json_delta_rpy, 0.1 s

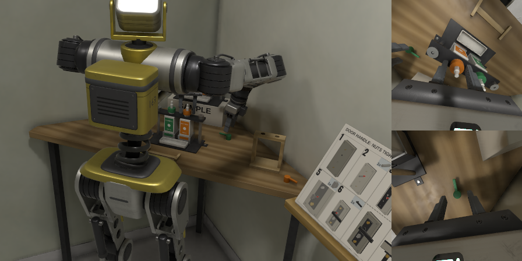R 544 -175 59, 4 20 -98, 99 -17 0, 49. L 455 -15 142, 0 1 -100, -30 95 1, 42. Base. Camera -1036 -500 848, 85 26 -45, 31 -95 5

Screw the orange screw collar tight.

{"left": {"position": {"x": 0.4, "y": 0.3, "z": 0.2}, "rotation": {"roll": 0.1, "pitch": -0.1, "yaw": 11.5}}}
